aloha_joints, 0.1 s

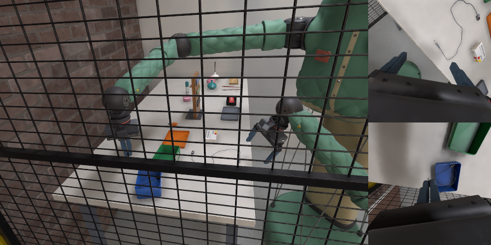R joints 88 32 -98 75 -89 81 -31, 942 -190 144, -1 0 -100, -96 28 1, 5. L joints 21 24 -53 140 26 -103 70, 464 -29 74, 30 -31 -90, -5 -95 31, 110. Torso joints 708. Camera 1039 544 621, -37 -81 -47, -89 44 -7
[0.361, 0.424, -0.925, 2.443, 0.453, -1.802, 1.226, 1.00, 1.540, 0.560, -1.707, 1.312, -1.560, 1.415, -0.537, 0.05, 0.708]

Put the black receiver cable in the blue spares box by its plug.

[0.361, 0.424, -0.925, 2.443, 0.453, -1.802, 1.226, 1.00, 1.506, 0.552, -1.720, 1.341, -1.593, 1.374, -0.327, 0.00, 0.708]
